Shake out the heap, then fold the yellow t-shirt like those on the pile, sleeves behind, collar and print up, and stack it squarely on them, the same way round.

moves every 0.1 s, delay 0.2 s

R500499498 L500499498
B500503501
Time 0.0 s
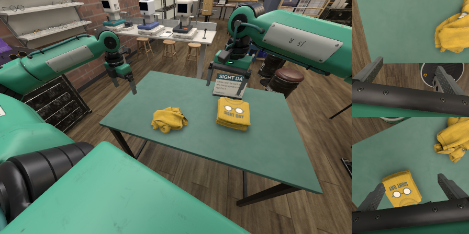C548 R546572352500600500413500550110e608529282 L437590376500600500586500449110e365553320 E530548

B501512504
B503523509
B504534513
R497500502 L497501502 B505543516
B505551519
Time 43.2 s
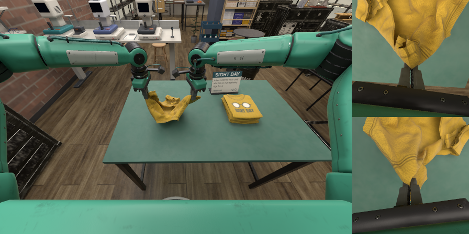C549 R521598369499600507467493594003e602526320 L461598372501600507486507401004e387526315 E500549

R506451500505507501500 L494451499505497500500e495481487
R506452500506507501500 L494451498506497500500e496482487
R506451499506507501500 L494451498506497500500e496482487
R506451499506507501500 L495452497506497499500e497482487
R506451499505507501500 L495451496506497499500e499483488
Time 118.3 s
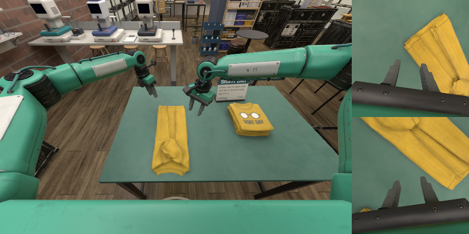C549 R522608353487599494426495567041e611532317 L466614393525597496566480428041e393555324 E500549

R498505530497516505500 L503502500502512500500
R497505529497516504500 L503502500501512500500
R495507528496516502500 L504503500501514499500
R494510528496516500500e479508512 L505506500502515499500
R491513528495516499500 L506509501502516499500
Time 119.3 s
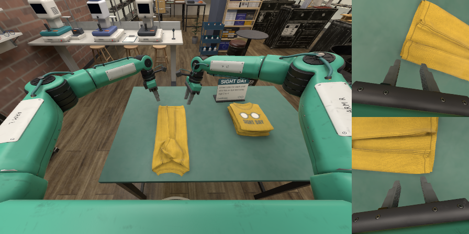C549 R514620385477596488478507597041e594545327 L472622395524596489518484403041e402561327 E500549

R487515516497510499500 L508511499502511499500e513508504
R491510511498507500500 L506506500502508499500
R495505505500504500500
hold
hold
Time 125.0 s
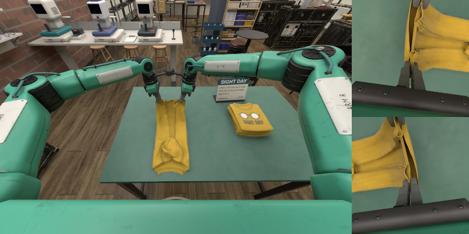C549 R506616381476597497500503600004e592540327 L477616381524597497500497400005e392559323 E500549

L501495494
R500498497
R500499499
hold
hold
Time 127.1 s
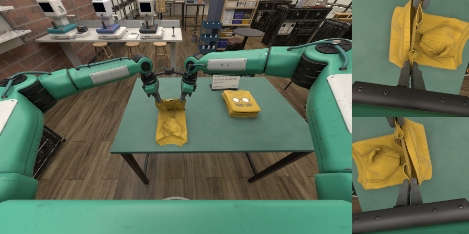C549 R506612376476597499500501600004e595536325 L477613376524597499500499400005e389557321 E500549

hold
hold
hold
hold
R500495493503500500500 L500495493503500500500
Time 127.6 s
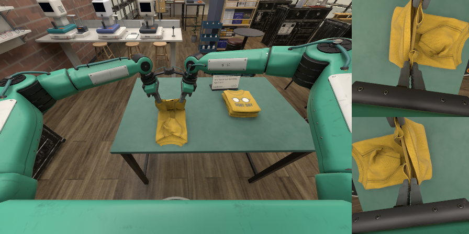C549 R506612376476597500500500600004e595536325 L477612376524597500500499400005e389557321 E500549

R500492487505501500500 L500492486505499500500
R500490479508501500500 L500490479508499500500
R500490475510501500500 L500490474510499500500
R500492473511501501500 L500492472511499500500
R500494472512501501500 L500494472512499500500
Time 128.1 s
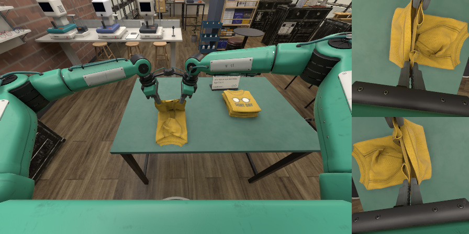C549 R506610371476597507501493600004e598532323 L477609371524597507501507400005e385556319 E500549

R500498472512501500500 L501498472512499500500
R500501473511501500500 L500502472511499500500e488498491
R500508474510501500500e499490497 L500508474510499500500
R500513476509501500500 L500513476509499500500
R500517478509501500500 L501518477508499500500
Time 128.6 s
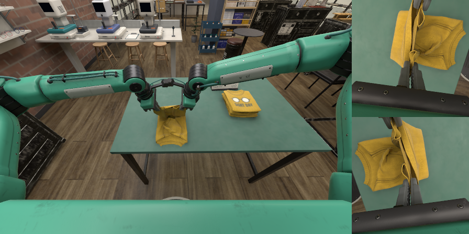C549 R506608357476593528503472596004e603523318 L477608357524593529504529404005e376554313 E500549

R501520480508502500500 L501520479508499500500
R501522481508502500500 L500521481508499500500
R500523482509501500500 L500522483508499500500
R500524484508501500500 L500524484508499500500
R500524486507501500500e492526510 L501524485507499499500
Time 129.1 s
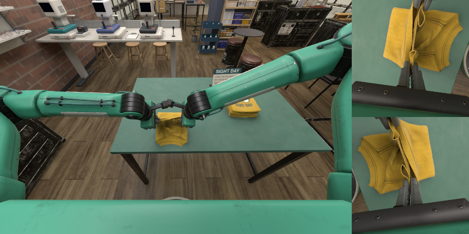C549 R506618346477587543505457590004e601526320 L477618345523587544506544410005e373560311 E500549

R500524488507500500500e492525510 L501523488506500500500
R500522490506500500500e493523509 L500521491505500500500
R501517494504501500500 L500517493504500500500
R501513496503501500500 L500513495503499500500
R500506497 L501506497
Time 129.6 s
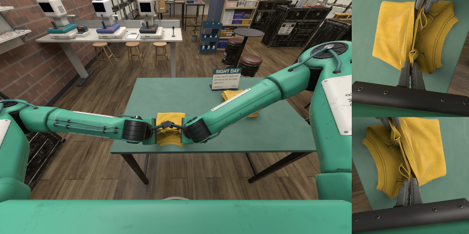C549 R506631339477580555506445583004e597539326 L477631339523581554507554416005e373571310 E500549

L501501498501500500500
hold
hold
L500499500
hold
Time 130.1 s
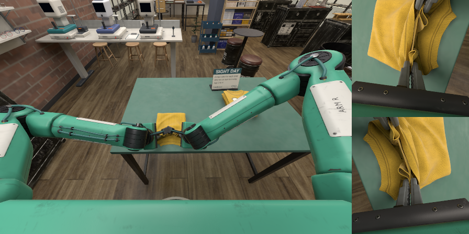C549 R506635338477579557507443582004e596544327 L477634338523579557507557418005e374575309 E500549

hold
R501500499 L500501499
R501502498 L500503498
R501504497 L500503497
R501504497501500500500 L500503497501500500500
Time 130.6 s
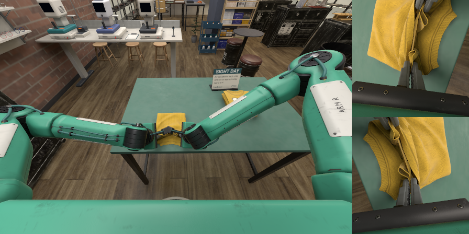C549 R506635338477579557507443582004e596544327 L477635338523579557507557418005e374575309 E500549

R501503497 L500503498
R500503498501500500518 L501503498501500500518
R500502498 L501503497
hold
L500500499501499500497
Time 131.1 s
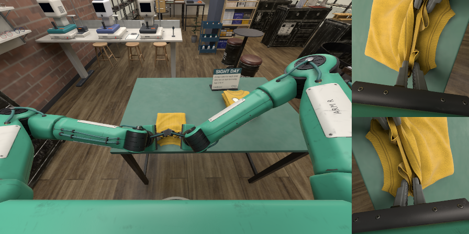C549 R506637337477578558507442581021e595546327 L477637337523578558507558419020e374577309 E500549

L500499499501499500490
L500499499500500500505
L500499499500500500509
hold
L501499499
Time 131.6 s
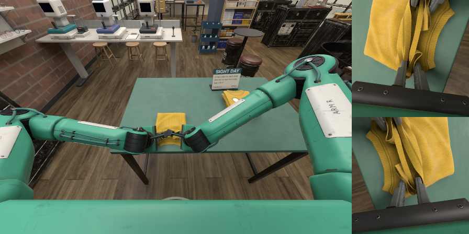C549 R506637337477578558507442581022e595547327 L477637337523578558508558419025e374578309 E500549

hold
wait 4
R500500498
hold
hold
R501499499
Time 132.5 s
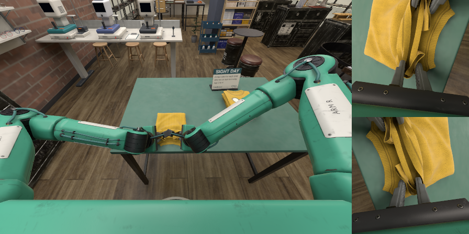C549 R506637337477578558507442581022e595547328 L477637337522578559508558419022e374578309 E500549

hold
R501499495499500500500 L500499495498501500500
R500499487496499500500e500496499 L500499487495501501500e500494502
R500496481492499500503e502490498 L500496480491501501503e500490503
R500489479488499500500e505482496 L501490477487502501500e498485503
R501481480486499500505e508473493 L501481480486502500505
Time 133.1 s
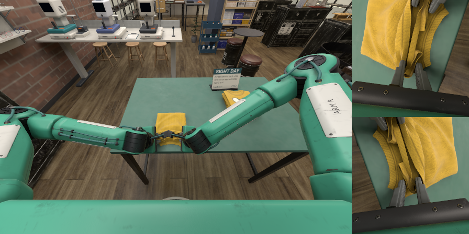C549 R506637333477581554506446584022e595546327 L477637333522581554507554416022e374576309 E500549

R502472487486498500500e510465488 L500472487486502500500
R503467496487498500504 L499467496487501500505
R505466505489499500500 L499466505490501500500
R507468512491499500504 L498468512491501500504
R507470516492499500500 L497470517492501501500
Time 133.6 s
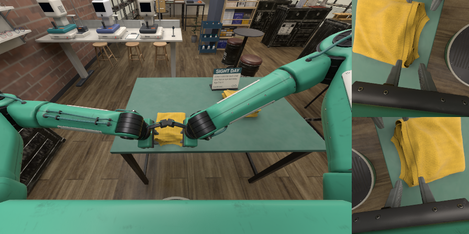C549 R507624327476591533504467594034e600531323 L476624327524592532504532405035e372565310 E500549

R508473520491499500506e513485487 L496473520492501501505
R508478524490499500500e512493491 L496478524491501500500
R507485527490499500500e509504497 L496485528490501500500
R506494530491499500500e504511502 L497494531490501500500
R505499532491499500503e498515507 L498499533491501500503
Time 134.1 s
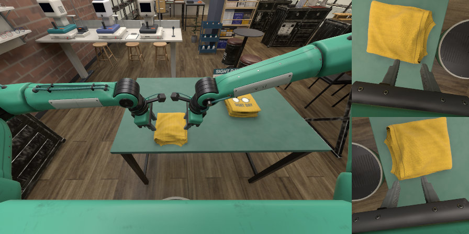C549 R511610338476596516502484599044e608520315 L474610338524596516502516401044e371555309 E500549

R502501533492499500500e494517510 L499502533492501500500
R500503533493499500500e490518512 L499503533493501500500
R498505532493499500500e485519514 L500504533494501500500
R497506532493499500500e483518514 L500505533494501500500
R496507532494499500500 L501507532494501500500
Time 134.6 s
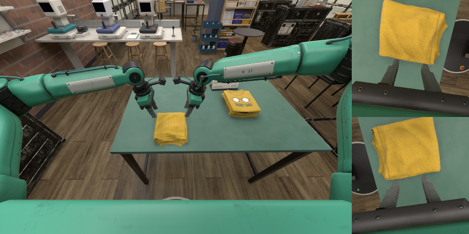C549 R512610356476597500500500600047e607527318 L473610356524597499500499400047e377555314 E500549

R496509531495499500503 L501508530495500500503
R496510527495500500500 L501509528496500501500
R496508522496500500500 L501508523496500501500
R497506516498500500500 L501506516497500500500e515503508
R499504510499500500500 L501504510
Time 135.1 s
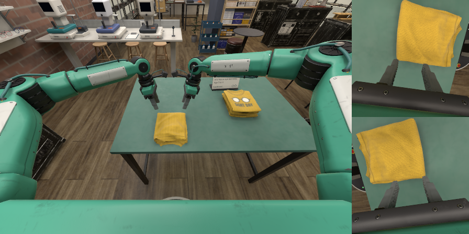C549 R510615373476596488499512599050e597537325 L474615373524596488498488401050e387559320 E500549

hold
R500499500
hold
hold
R499501502497499500497 L501501502497501500497
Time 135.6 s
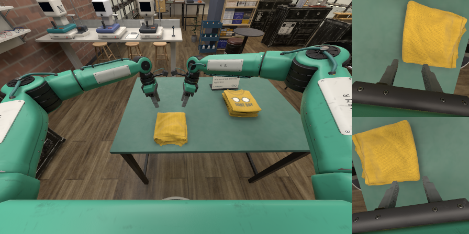C549 R509616377476596486498514599050e593540327 L474616377524596486498486401050e391559323 E500549

R497503504493499500493 L502503504493501500493
R496507506489499500500 L504506505489501500500
R495509506486498500495 L505509506487502500495
R495512505485498500500 L504511505485502500500
R496513503486498500495 L503513503485502500496
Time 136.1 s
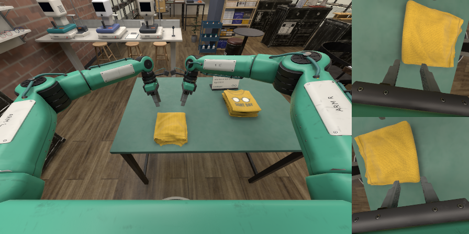C549 R508618379476594474497526597038e588545329 L475618379524593474497474404037e397561325 E500549

R497515501486498500500 L503514501486502500500
R498516499486498500500 L503516499487501501497
R498519497488498500500 L502518498488501501500
R499521497491499500500 L501521497491501500500e529514504
R501522496495499500500 L501522497496501500500
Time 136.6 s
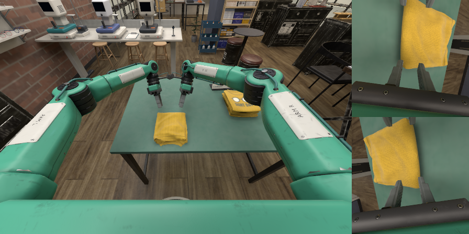C549 R506627381477583449493551586033e571559333 L477627380523583449494448415031e413569330 E500549

R501521496499500500497 L500521496
R501517496 L500517496
R501512497 L500512497
R501506498 L500506498500500500500
R500501498
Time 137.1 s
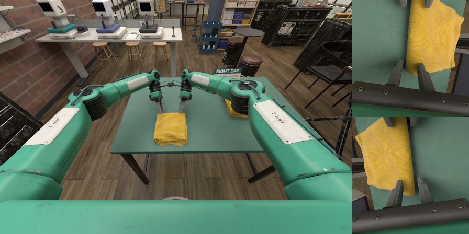C549 R506638380477579443492557582030e563569332 L477639379522579443493443418031e420576330 E500549

hold
hold
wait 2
R501499498500500500496 L500499498500500500496
R500500497500500500492 L500499498500500500491
L500500497
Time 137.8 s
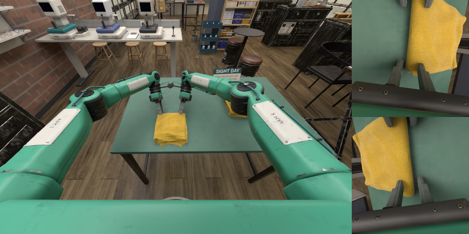C549 R506640380477579444493556582030e563570332 L477640379522579443493443418031e421577330 E500549

R501500497500500500496 L500500497500500500496
R501500497
R500500497500500500495 L501500497500500500496
R500499497
R500499496500500500496 L500500497500500500496
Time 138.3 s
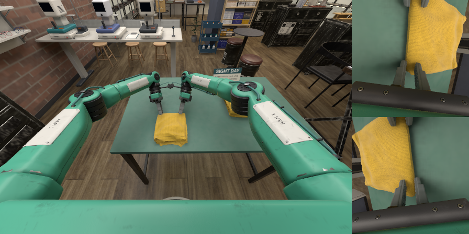C549 R506640379477579443493557582013e563570332 L477640379522579443493443418014e420577330 E500549

R501500497
R501500497500500500497 L500500497501500500497
L500500497
R500500497 L500500497500500500495
R500500496
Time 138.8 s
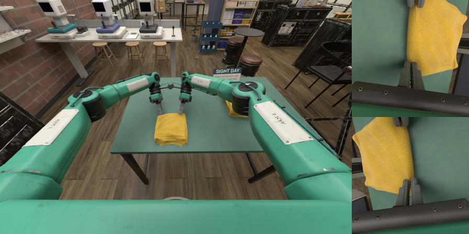C549 R506640379477579443493557582005e564570332 L477641378522579443493444418003e419577330 E500549

L500500497
R501500498500500500490
hold
hold
hold
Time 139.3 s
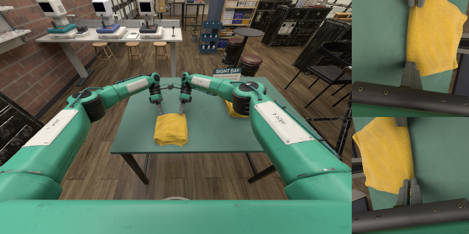C549 R506641378477579443493557582004e564570332 L477641377522579443493443418000e418578330 E500549

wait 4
R500497499503500500521 L501495500502499500526
R500493501506500500528 L501492501504498500532
R501490501509501500500 L500489501508499500500
R501489501510501500511e518481501 L500489500510499500513e484488498
R501489500511501500500 L500489500511498500500
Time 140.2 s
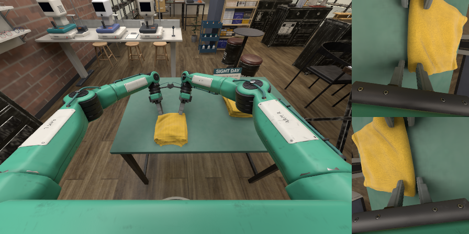C549 R506639379477582447493552585032e567568332 L477639378523581447494447416032e416576329 E500549

R500490500512501500500 L500491500512498500500
R500492500512502500500 L500492500512499500500
R501493499511502500500 L501494499511499500500
R501495498510501500500 L501495498510499500500
R500496498509501500500 L500495497509499500500
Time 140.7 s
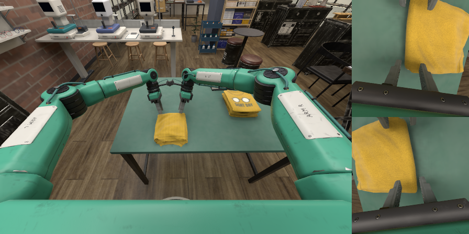C549 R506635379477591467495533594038e579557332 L477634378524591466496466406038e405570327 E500549

R500497497507501500500 L500496497507499500500
R500497497505500500500 L500497498505499500500
R501498498503500500500
hold
hold
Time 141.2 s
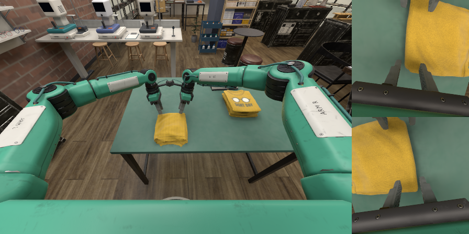C549 R506633378476595480496520598038e585551330 L477633378524595479498479402038e398568325 E500549

hold
R500503499 L500504498
R500508499 L500509498
R500511499499500500500 L501511498501500500500
R500510499 L501510498
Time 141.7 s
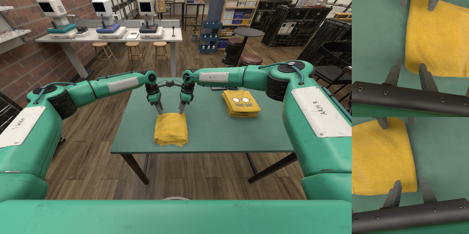C549 R506634379476595480497520598038e585551330 L477634378524595479498479402038e398568325 E500549

R500509499 L501510498e505503502
R500509499500501500500 L500509498
R501506498 L501505498
hold
hold
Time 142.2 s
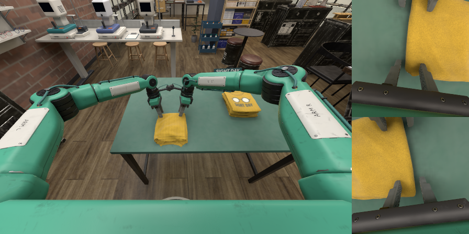C549 R506640378476595479497521598038e584555331 L477640377524595480498480402038e398571325 E500549

hold
R500500499 L500500499
R499501499 L500501499
R499501499 L501501498
R500501498 L501501498
R500502498 L501502498
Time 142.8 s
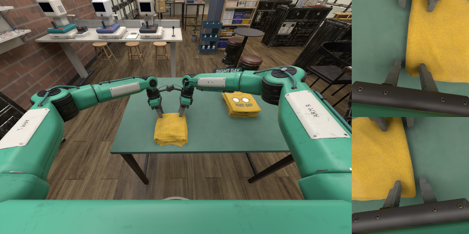C549 R505641378476595479498521598038e584556331 L477641377524595480498480402038e398571325 E500549

R500502498 L501502499
R499502499 L501501499
R499502498
R500502498500500501494 L500501498500501500493
R500502497 L500501498
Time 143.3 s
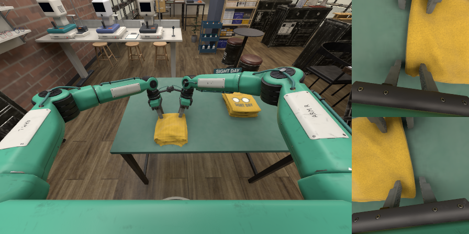C549 R505642378476595479498521598037e584557331 L478642377524595480498480402038e398572325 E500549

R500501497500500500494 L500500498500500500494
R500501497 L500501498
R500501497500500500493 L500501497500500500494
hold
R500501498500500500493 L500501498500500500493
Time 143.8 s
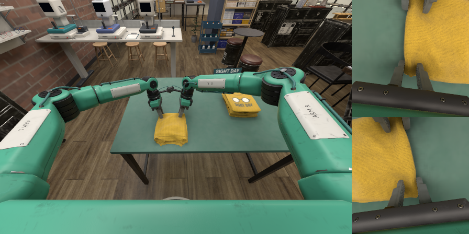C549 R505642377476595479498521598020e584557331 L478642376524595479497479402020e398572325 E500549

R500502497 L500502497
R501502497500500500494 L500502497501500500492
R501502497 L500502497501500500493
R501503497500500500494 L500503498500500501495
R501503497500500500494 L500502498500500501495
